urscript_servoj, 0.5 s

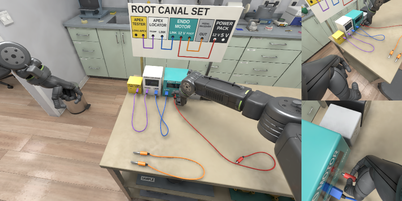R joints 80 19 -97 66 76 -57 159, 663 -38 33, 42 69 -59, 0 -64 -77, 2, tips 16 28 90, 16 47 92, 5 38 52, -9 36 47, -18 35 43. L joints 113 84 -106 111 109 -77 13, 405 331 191, -45 -19 -87, -86 35 37, 18, tips 14 -18 91, 14 -61 91, 5 -36 62, -8 -33 55, -18 -33 50. Torso joints 753. Base. Head 8 46. Camera 134 13 545, 69 9 -72, 14 -99 0
servoj([1.3972, 0.3385, -1.6934, 1.1509, 1.3331, -0.9863, 2.7696]) # right
rq_move(248) # right
set_thumb([0.016, 0.028, 0.090]) # right
set_index([0.016, 0.047, 0.092]) # right
set_middle([0.005, 0.038, 0.052]) # right
set_ring([-0.009, 0.036, 0.047]) # right
set_little([-0.018, 0.035, 0.043]) # right
servoj([1.9718, 1.4680, -1.8543, 1.9371, 1.9059, -1.3496, 0.2350]) # left
rq_move(199) # left
set_thumb([0.014, -0.018, 0.091]) # left
set_index([0.014, -0.061, 0.091]) # left
set_middle([0.005, -0.036, 0.062]) # left
set_ring([-0.008, -0.033, 0.055]) # left
set_little([-0.018, -0.033, 0.050]) # left
set_torso([0.753])
set_base([0.000, 0.000, 0.0000])
set_head([0.1379, 0.8004])

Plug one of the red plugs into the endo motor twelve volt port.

servoj([1.3930, 0.3111, -1.6840, 1.0916, 1.3427, -0.9876, 2.7458]) # right
rq_move(255) # right
set_thumb([0.017, 0.033, 0.088]) # right
set_index([0.017, 0.042, 0.089]) # right
set_middle([0.005, 0.038, 0.053]) # right
set_ring([-0.009, 0.035, 0.047]) # right
servoj([1.9714, 1.4669, -1.8546, 1.9359, 1.9061, -1.3492, 0.2347]) # left
set_thumb([0.013, -0.018, 0.091]) # left
set_base([0.000, 0.000, -0.0002])
set_head([0.1359, 0.7998])
